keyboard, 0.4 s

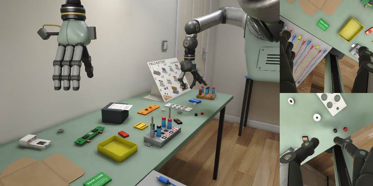R 267 262 1064, 0 100 0, 95 0 31, 28, tips 0 -24 145, 23 101 131, 0 22 146, -23 101 131. L -165 103 523, 1 100 0, 13 0 99, 126, tips 0 76 145, 23 -74 147, 0 -74 147, -23 -74 147. Base. Camera 428, 0 27 96, 100 1 0

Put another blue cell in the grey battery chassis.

R> d46 f13 w83 e1 x1
